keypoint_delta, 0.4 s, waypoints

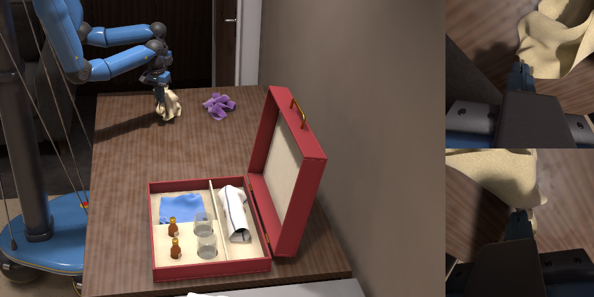R -242 1067 2083, 6 100 5, 93 -4 -37, 2. L -244 1067 2268, 8 100 -2, -56 3 -83, 1. Base. Camera 1172, 1 53 85, 100 -1 0

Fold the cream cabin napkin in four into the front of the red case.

R487444473518499513512497522 L468444504520498497521497484 B500500500
